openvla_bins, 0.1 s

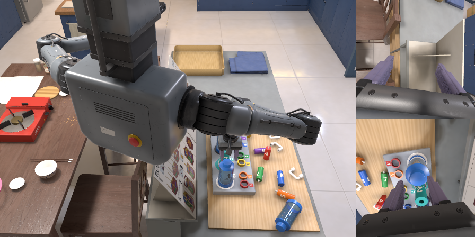R 227 174 1451, 5 74 67, -100 3 4, 50. L -167 -258 1714, 44 37 82, 90 -15 -41, 94. Base. Camera 1304, -2 -76 -65

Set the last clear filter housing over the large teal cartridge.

136 133 119 141 141 131 137 128 128 128 128 128 128 255 128 128 128
